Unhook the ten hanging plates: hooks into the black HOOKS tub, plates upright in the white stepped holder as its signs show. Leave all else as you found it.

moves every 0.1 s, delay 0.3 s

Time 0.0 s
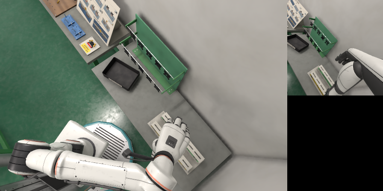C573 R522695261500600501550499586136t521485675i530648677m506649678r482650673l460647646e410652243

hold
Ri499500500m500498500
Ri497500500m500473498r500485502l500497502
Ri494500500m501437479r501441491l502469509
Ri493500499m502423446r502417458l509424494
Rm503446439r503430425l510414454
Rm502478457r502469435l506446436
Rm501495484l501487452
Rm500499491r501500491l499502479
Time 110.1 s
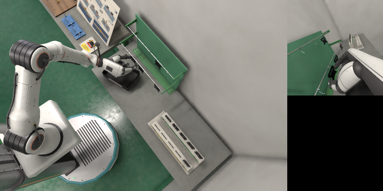C573 R483759384573544553559499419028t521532676i522601678m509562605r486557594l469556584e399646329

Rt500505500i500494500
Rt500506500i500493500
Rt500506500i500493500
Rt500501500i500497500
Rt500503498i501495498m500500499r500500499
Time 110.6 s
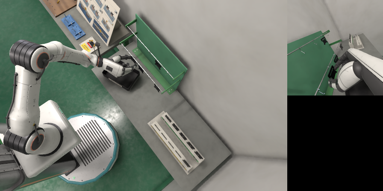C573 R483759384572544553559499419021t521536677i521596678m509562605r486557594l469556584e399646329

Rt500505498i501494498m500499495r500500496l501501497
Rt500508498i500493498l501501496
Ri500494499m500500495r500500496
Rt501507499m500500495r500500496l500501497
Rr500500496l500501497
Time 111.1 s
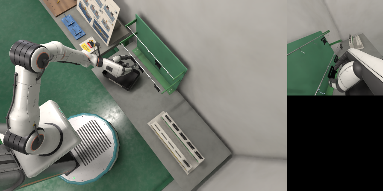C573 R483759384572544553559499419019t521537676i522592678m509562603r486557591l470556582e399646329

Rm500500496r500501496l500501497
R500499499499500501500
R500497499495500506500
R500495498491500512500t500506499m500501499r499502498l501500499
R500494498489500515500
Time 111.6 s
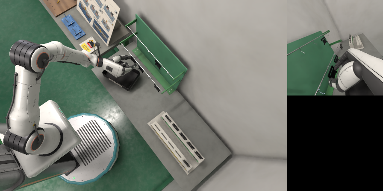C573 R483759384572544553559499419018t521538676i521593678m509562596r486557585l469558577e399646329

R499494498488500515500
R498493498489500515500
R497493497489500515500
R496493496491500512500
R496494496495500507500
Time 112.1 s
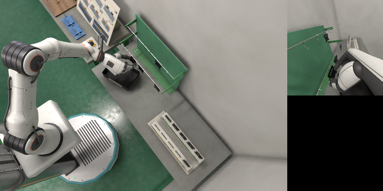C573 R482758383560568542559498420019t521538677i521593678m509563594r486559584l470558576e399638323

R496493495498500503500
R496492495499500501500
R497491496
R497490497
R495490495
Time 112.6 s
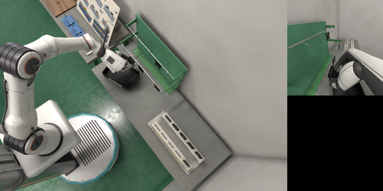C573 R479756381548581534560498420019t521538677i521593678m509563594r486559584l470558576e399634318

R492491491
R490493483
R492495473501500499500
R505501463502500498500
R519506456503500497500
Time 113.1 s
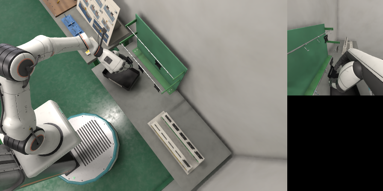C573 R476751378548581534560498420019t521538677i521593678m509563594r486559584l470558576e397630315

R526509453503500497500
R526508453503500496500
R526508451503501496500
R526508452503501496500
R526508453503501495500
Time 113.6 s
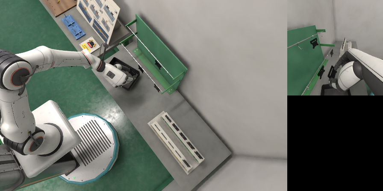C573 R484753357551577538560499420019t521538677i521593678m509563594r486559584l470558576e399624306

R526509452503501495500
R526509453502501496500
R526509452502501496500
R526508453503501496500
R527508453503501495500
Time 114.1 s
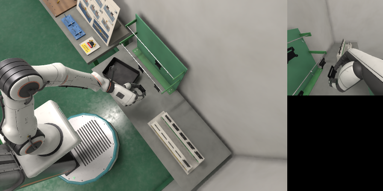C573 R499758332557571542560499420019t521538677i521593678m509563594r486559584l470558576e409624298

R527509452503501495500
R526509453503502496500
R527508452503502495500
R527508452503501495500
R527509453503501496500
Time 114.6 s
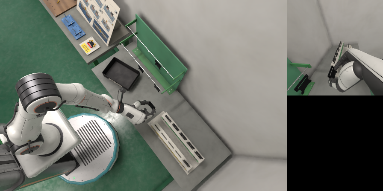C573 R514763307561564546560500420019t521538677i521593678m509563594r486559584l470558576e423628289

R527509452503501496500
R527509452503501495500
R527508453502501495500
R527508453502501495500
R527508452503501496500
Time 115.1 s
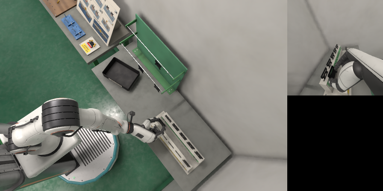C573 R529768282566557549560501420019t521538677i521593678m509563594r486559584l470558576e438636273

R527509452503501496500
R526508454503501495500
R525508455502501496500
R523507458502501496500
R519505467
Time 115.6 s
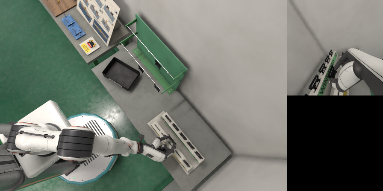C573 R544773257570549552560501420019t521538677i521593678m509563594r486559584l470558576e448647254

R513503478501502498500
R506500489
hold
R500498500
hold
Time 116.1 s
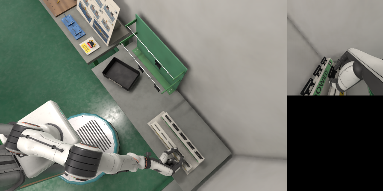C573 R555776240573543554559501419019t521538677i521593678m509563594r486559584l470558576e452657240

hold
hold
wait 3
R498498502
Rt499506499
hold
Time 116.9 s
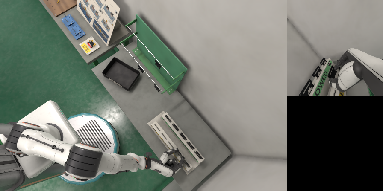C573 R555776240573543553558501419019t521538677i521593678m509563594r486559584l470558576e452657240

hold
R499503501499499499500
R498507501
R498508500
R499507500
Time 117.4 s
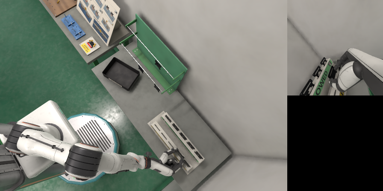C573 R555776240573543553558500419019t520538677i521593678m509563594r486559584l470558576e452657240

R499506500
R499505500t501505499i501495499
Rt500502500i500498500
Rt500499500i500501500l500500501
Rt500498500i500501500l500500501
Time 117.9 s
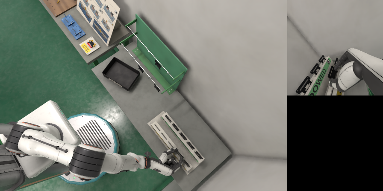C573 R555781240573543553559499419019t520538677i521593678m509563594r486559584l470558576e454661240

Rt500498500i500502500l501500500
Rt500498500i500503500l501500500
Rt501495500i500507500m500500502r500499502l501499501
Rm500500503l500499502
Rr500500503l500499502
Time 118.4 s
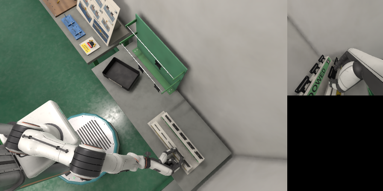C573 R555781240573543553559500419022t520535677i521595679m509563594r485559584l469558576e454662240

Rt501500500m499500503r500500503l500500502
Rt501501500i500501499m499500503l501500502
Ri500500499m500500503r500500503l501500502
Rt500501500m500500503r500500503l501500502
Rm500500503r500500503l500500502
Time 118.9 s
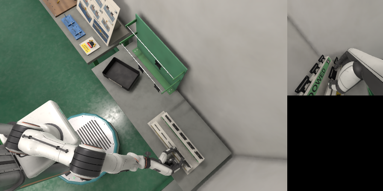C573 R555781240573543553559500419030t521531677i521601679m509563598r486558587l469557579e454662240

Rt500504499i500498500m500499504r500499504l501499503
R497499499t500506499i500496500m500499499r500499499l501499500
R491498495m500500495r500500496l501501497
R484497490t500502500m500500495l501501496
R479496492t500499500m500500496r500501496l501501497
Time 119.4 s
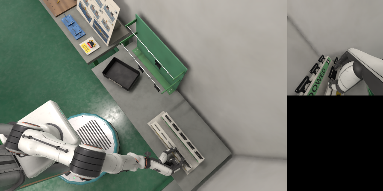C573 R555781240573543553559500419027t521534676i522601678m509562603r486558592l469556583e454662240

R477496500t500498500i500501500m500500499
R477494517t500495500i500503500m500500503r500501505l500500504
R477493531r500501505
R484495525m500500503l500499502
R495498509m500500503r500499502l500499502
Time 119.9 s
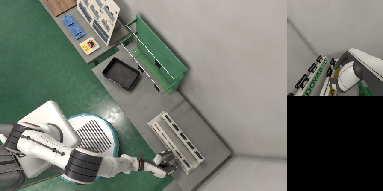C573 R545780238573543553559500419023t521536676i522598678m509562597r486558587l470557578e452659237

Rm500500503
R499499500500500500500m500500503
Rm500500503r500499501l501500501
R491497513
R481494530
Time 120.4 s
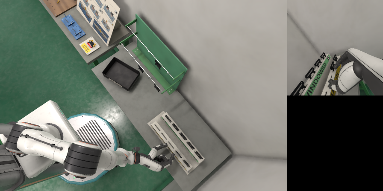C573 R540779246573543553559499419028t521532676i522601678m509561603r486558593l469556584e452656242

R473491542500499499500
R472490545
R473491546
R474491547
R476491548
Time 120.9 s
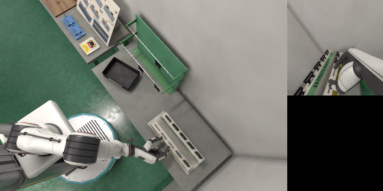C573 R531776259573543553559499419028t521532676i522601678m509561605r486557594l470556584e451652250

R477491548
R478492548500500500500
R479491549
R480492548
R481492548
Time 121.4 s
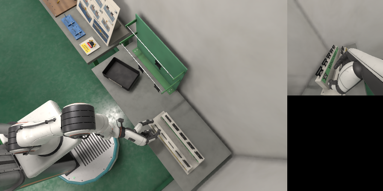C573 R518772284573543553559499419028t521532676i522601678m509561605r486557594l470556584e448647272

R482492549
R482491550500499500500
R482491550
R483492548
R482492549
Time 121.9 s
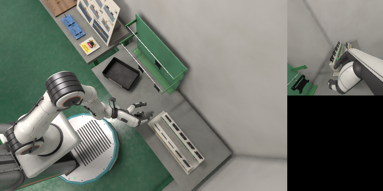C573 R507768311573543552558499419028t521532676i522601678m509561605r486557594l470556584e435643297

R483491548
R483491547
R483491548500499500500
R483492546
R484492543500499500500
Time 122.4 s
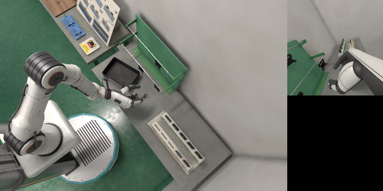C573 R497763337573543552558499419028t521532676i522601678m509561605r486557594l470556584e418640313

R487494535
R491495524
R495497513500499500500
hold
hold
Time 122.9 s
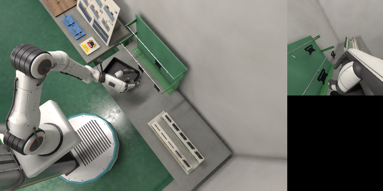C573 R488760360573544552558499419028t521532676i522601678m509561605r486557594l470556584e406640321

hold
hold
hold
hold
hold
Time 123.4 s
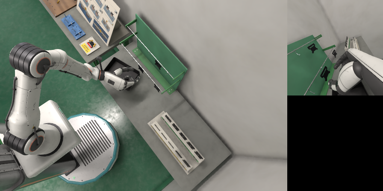C573 R487759363573544552559499419028t521532676i522601678m509561605r486557594l470556584e404640322

hold
R500499498
R501499497
hold
hold
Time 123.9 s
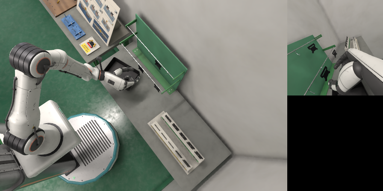C573 R487759362573544552559499419028t521532676i522601678m509561605r486557594l470556584e404640322

hold
hold
hold
hold
hold
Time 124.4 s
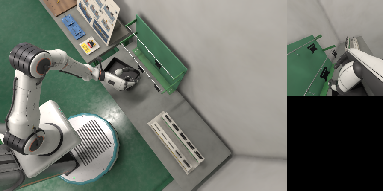C573 R488759362573544553559499419028t521532676i522601678m509561605r486557594l470556584e404640322

hold
hold
hold
hold
hold
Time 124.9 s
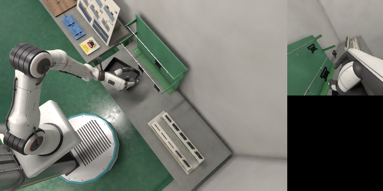C573 R488759362573544552559499419028t521532676i522601678m509561605r486557594l470556584e404640322

hold
hold
hold
hold
hold
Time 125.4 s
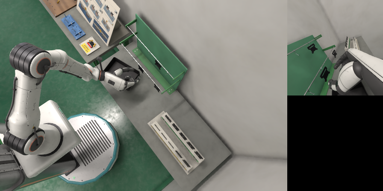C573 R488759362573544552559499419028t521532676i522601678m509561605r486557594l470556584e404640322

R504498504
R509498508
R512498510500499500500
R513498510
R512498508
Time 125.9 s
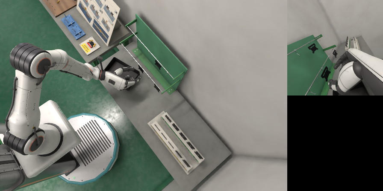C573 R489759364573544553559499419028t521532676i522601678m509561605r486557594l470556584e405640322

R509499507
R505499503
hold
hold
Rt500501500i499499500
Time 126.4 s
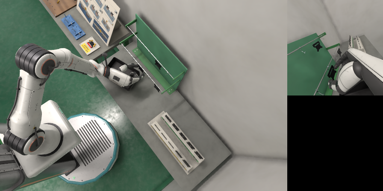C573 R495759369573544553560499420028t521532676i522601678m509561605r486557594l470556584e407642323

Rt500503500i499496500
hold
Rt500503500i500496500
Rt500503501i500496500
Ri500496500
Rt500503500i500495500
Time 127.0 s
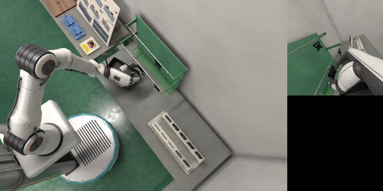C573 R495759369573544553560499420024t521534676i521598678m509561605r486557594l470556584e408642322

Rt500505500i500495500
Rt500501500i500499500
Rt500504499i500496499m500500499r500500499l500500499
Rt500505499i501495499m500500496r500500496l500500496
Rt500506499i501494499m500499495
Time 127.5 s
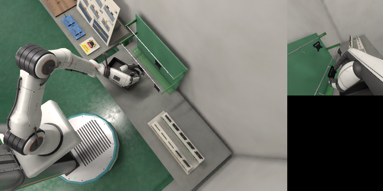C573 R495759369573544553560499420019t522538677i521594678m509561605r486557594l470556584e408642322

Rt500506499m500500495r500500496l501501496
Rm500500495r500500496l501501497
Rm500500496r500501496l501501497
Rm500500496l500501497
R500498499498500503500m500501497r499501497
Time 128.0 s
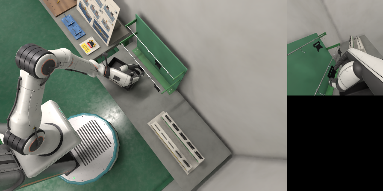C573 R495759369573544553560499420018t521538677i522593678m509561600r486557589l470556580e408642322

R500497499495500507500
R500496499494500508500t501506499r499502498
R500496499494500508500
R500496499494500508500
R499496499494500508500
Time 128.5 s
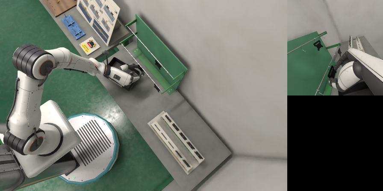C573 R495759369570551551560498420018t521538677i522593678m510562594r486558584l469558576e407640321

R499496498494500508500
R499496498495500508500
R499496498495500508500
R499495498494500508500
R499496498494500508500
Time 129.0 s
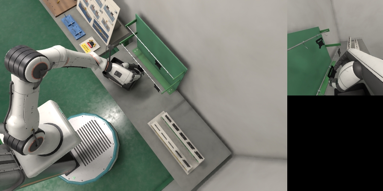C573 R494758368561566544560498420018t522538677i522593678m510562594r486559584l469558576e406635316

R498496497494500507500
R497495496495500507500
R496494496496500506500
R496493496497500503500
R496492496499500501500
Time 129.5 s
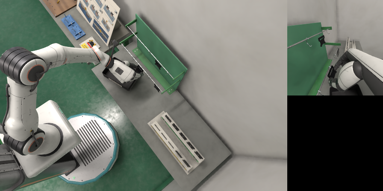C573 R493757367550579536560498420018t522538677i522593678m510562594r486559584l469558576e405631312

R496491496
R496490496
R495490495
R493491492
R490493483
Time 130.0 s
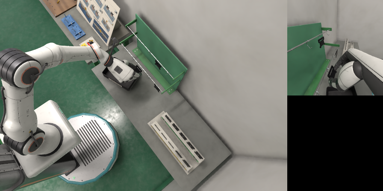C573 R490753365547582533560498420018t522538677i522593678m510562594r486559584l469558576e403628309

R491496473501500498500
R503502462502500497500
R517509456503500496500
R523512452504501495500
R523511451504501494500
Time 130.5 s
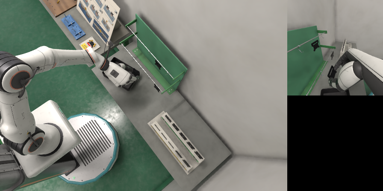C573 R487750356548581534560498420018t522538677i522593678m510562594r486559584l469558576e400623303

R523511451504501494500
R524511452504501495500
R524511452504501495500
R524512451503501494500
R523511453503501494500
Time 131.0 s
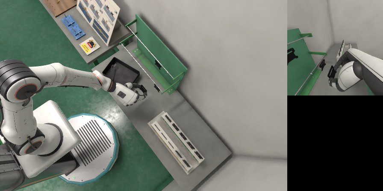C573 R500757332555573540560498420018t522538677i522593678m510562594r486559584l469558576e408623296

R524512452504501494500
R524511452504501494500
R524512451503501494500
R524511453503501494500
R525512452504501494500
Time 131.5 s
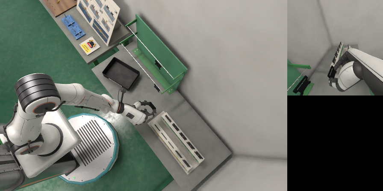C573 R514763306562564545560498420018t522538677i522593678m510562594r486559584l469558576e423627288

R524511452504501494500
R524511452504501494500
R524511452504501494500
R525512452503501494500
R523511454503502495500
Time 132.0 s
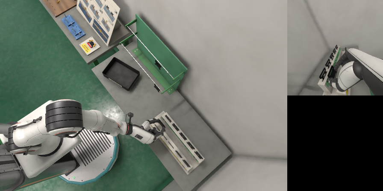C573 R528769281568555549560498420018t522538677i522593678m510562594r486559584l469558576e440638273

R521510458503502495500
R516507467502501496500
R512505477501501497500
R506501488
hold
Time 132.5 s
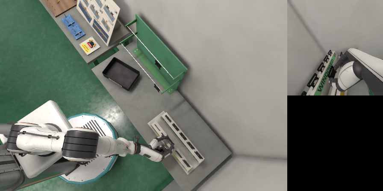C573 R541775257573545552559498419018t522538677i522593678m510562594r486559584l469558576e451650253

hold
hold
hold
hold
hold
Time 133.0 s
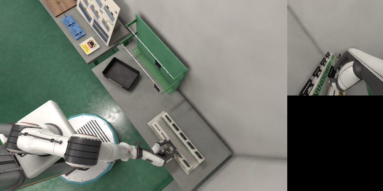C573 R544776253574543552559498419018t522538677i522593678m510562594r486559584l469558576e452654248

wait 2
R499499501
R499499502
hold
Rt502505499
hold
R499500500
R499503499
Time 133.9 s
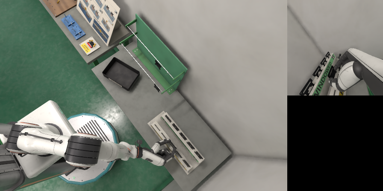C573 R544776254574543552558498419018t522538677i522593678m510562594r486559584l469558576e452654249

R499507499
R499509499500499499500
R499508500
R499507500
R499505500t500504499i500496499
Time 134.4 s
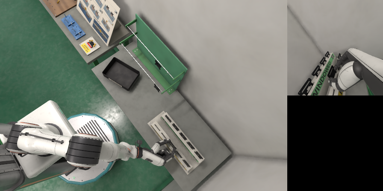C573 R544778253574543552558498419018t523538677i522593678m510562594r486559584l469558576e453655249

Rt500501500i500499500
R499500500t500499500i500501500
Rt500499500i500501500
Rt500498500i500502500
Rt500498500i500503500
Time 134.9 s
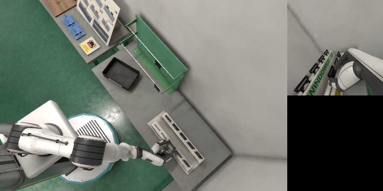C573 R544782253574543553559497419019t523538677i522594678m510562594r486559584l469558576e455659248

Rt500495500i500506500m500500502r500499502l500499501
Rm500498505r500499503l500499502
Rt499497500m499499507
Rt499500500m499500507r500500503l501500502
Rm500500503r500500503l501500502
